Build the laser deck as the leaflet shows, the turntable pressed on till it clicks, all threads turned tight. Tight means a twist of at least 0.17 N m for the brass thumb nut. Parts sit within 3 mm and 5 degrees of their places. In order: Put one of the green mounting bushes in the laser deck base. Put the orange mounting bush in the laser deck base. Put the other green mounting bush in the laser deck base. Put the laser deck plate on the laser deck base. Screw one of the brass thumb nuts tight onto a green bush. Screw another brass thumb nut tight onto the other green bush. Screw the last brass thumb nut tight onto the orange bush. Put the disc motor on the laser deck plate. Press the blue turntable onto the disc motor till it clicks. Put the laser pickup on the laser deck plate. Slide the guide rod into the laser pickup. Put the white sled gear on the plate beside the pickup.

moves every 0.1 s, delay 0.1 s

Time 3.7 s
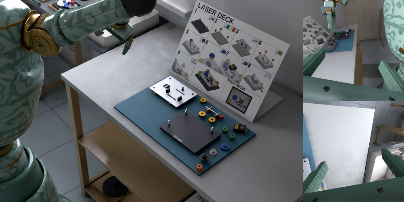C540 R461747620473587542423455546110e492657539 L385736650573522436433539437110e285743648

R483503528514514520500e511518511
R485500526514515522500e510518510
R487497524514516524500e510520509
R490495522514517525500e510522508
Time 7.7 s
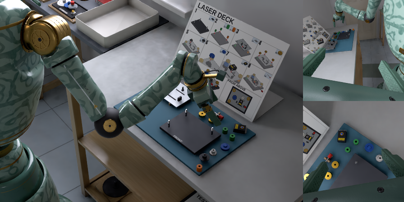C540 R553769553550586499500500400110e468755525 L385736650573522435433539437110e285744648

hold
hold
R506508499500505500500
R513518498500511501500
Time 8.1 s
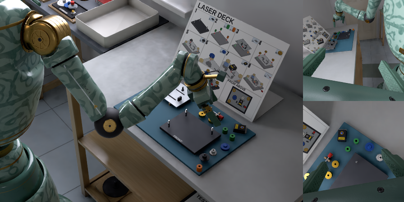C540 R553770553550587499498500400110e468755525 L385736650573522435433539437110e285744648

R520527497501515502500
R523531496501517501460
R518527496501514501460
R512518498501508500460
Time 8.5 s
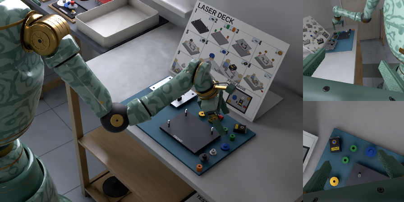C540 R562782552546588489476501403080e472754529 L385736650573522436433539437110e285744648

R506509499500503500460
R501501499500501500474
hold
hold
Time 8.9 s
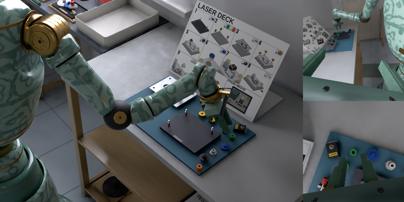C540 R564786552545588488471501404029e474753531 L385736650573522436433539437110e285744648

R504506499
R507513498
R508515497
R507514497
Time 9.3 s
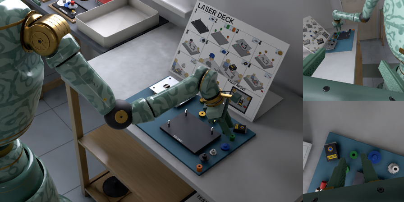C540 R566790551545588488471501404029e475752531 L385736650573522436433539437110e285744648

R506512498
R505509498
R503506499
R502505499
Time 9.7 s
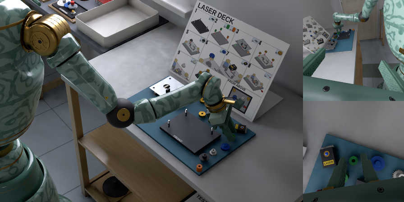C540 R569794551545588488472501404029e476751532 L385736650573522436433539437110e285744648

hold
hold
hold
R499500500500500500471
hold
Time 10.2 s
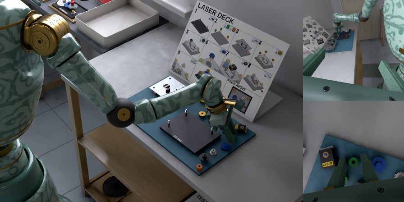C540 R569795551545588488472501404029e477751532 L385736650573522436433539437110e285744648

R500500500
hold
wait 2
R499485500e500501502
R496471501500499500500e499501501
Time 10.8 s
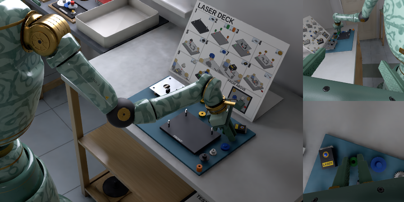C540 R569795551545588488472501404016e477751532 L385736650573522435433539437110e285744648

R482469504500496500500
R467475508500493500500
R453485512500490500500
R444494514499488501500e461522489
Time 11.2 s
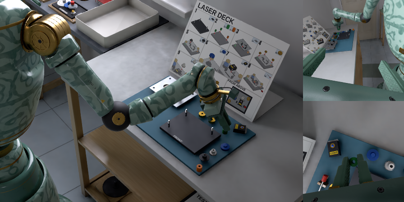C540 R561783553547588491477502403016e472754530 L385736650573522435433539437110e285743648

R440498514500488501500e457521490
R440498514500488501500e458516489
R439498514500487501500e458512488
R442499514500488501500e460508488
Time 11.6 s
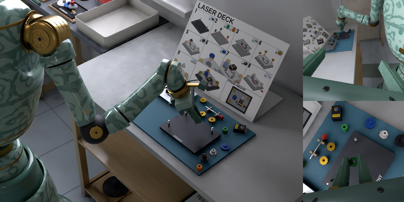C540 R536781558548588498495501400016e454763524 L385736650573522435433539437110e285744648

R456503511500491501500e468504491
R472506507500494501500
R487506503
R496504501
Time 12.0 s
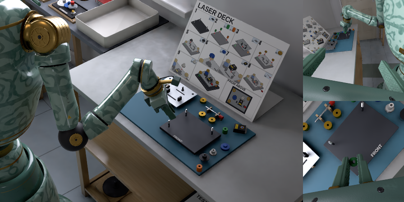C540 R517781563548588505509501400016e440765520 L384736650573522435433539437110e285743648

hold
hold
hold
R500501499
R499502499
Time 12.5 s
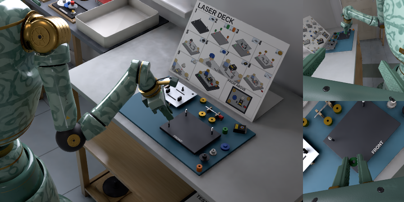C540 R516783563547588505509501400016e439765520 L385736650573522435433539437110e285744648

R499503499
R500504499
R500505499
R500506499
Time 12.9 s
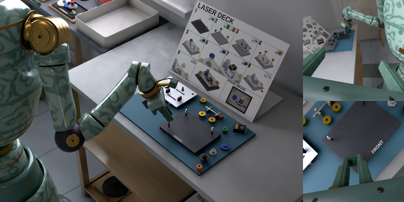C540 R515784563547588505509501400016e438765519 L385736650573522435433539437110e285744648

R500499500
hold
hold
hold
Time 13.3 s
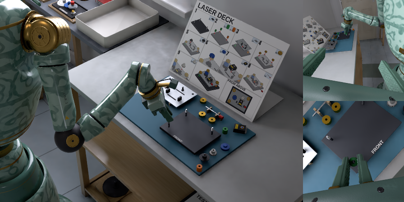C540 R515784563547588505509501400016e438765519 L385736650573522436433539437110e285744648

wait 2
R500500499
R501501499
R501501500
R501501501
R500501501
R499501501
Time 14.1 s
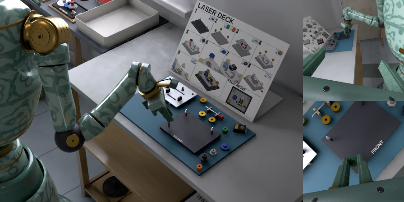C540 R516784562547588505509500400016e438765519 L384736650573522435433539437110e285744648

hold
R499500500
R499500499
hold
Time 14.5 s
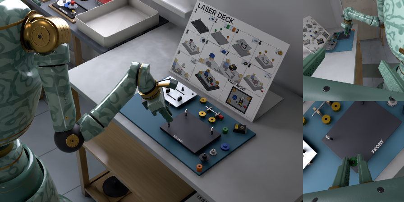C540 R515785563547588505509501400016e438765519 L385736650573522435433539437110e285744648

R500499498
R501499498
R502500500
R502500501500500500500
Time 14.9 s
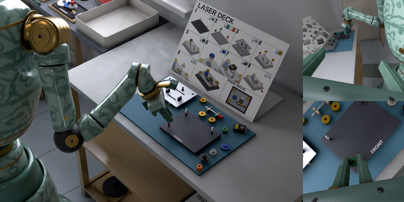C540 R515785562547588505509501400016e437764518 L385736650573522436433539437110e285744648

hold
R500502500
R500504500
R500505500
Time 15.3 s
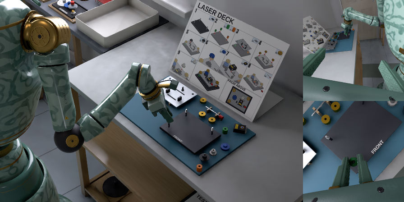C540 R516785562547588505509501400016e438765518 L384736650573522435433539437110e285744648

R499505500
R499506500
R500506500
R500505500
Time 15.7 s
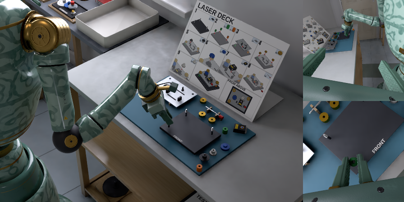C540 R515788563547588505509501400016e437764518 L385736650573522435433539437110e285744648

R500505500
R500505500
R500505500
R500505500
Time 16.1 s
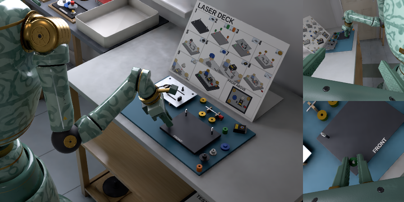C540 R515790563547588505509501400016e436764518 L385736650573522435433539437110e285744648

R500505500e497502502
R500505500e497502503
R500505500
hold
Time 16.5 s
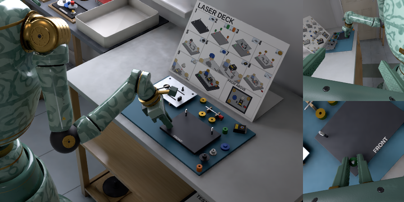C540 R515792563548588505509501400016e435765518 L384736650573522436433540437110e285744648

hold
hold
R500503500
R500501500500500501511
R500500500
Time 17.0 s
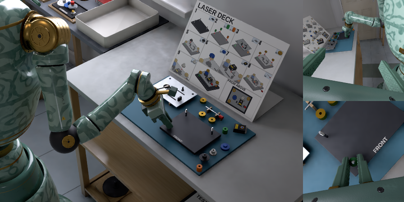C540 R515792563548588505509501400016e435765518 L384736650573522436433539437110e285744648

hold
hold
R499497499
R496486496500501500500
